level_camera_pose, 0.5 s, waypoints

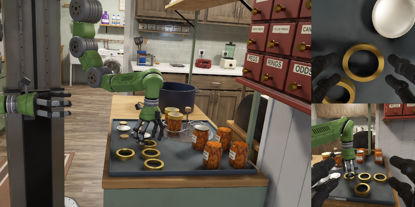R -285 258 858, 96 0 27, 27 0 -96, 81, tips 18 -49 147, 18 48 147, -18 48 147, -18 -49 147. L 0 440 1026, 0 100 0, 72 0 69, 72, tips 18 44 146, 18 -44 146, -18 -44 147, -18 44 147. Base. Camera 485, 2 27 96, 100 -7 0
R429565465596500527527500404081t500500500i500500500m500500500r500500500 L500610506500600500572500569072t500500500i500500500m500500500r500500500 B500500500

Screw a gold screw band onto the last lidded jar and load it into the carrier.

R429565464596500527527500404082i500501500m500501500 L500615507500600500572500569072i500499500
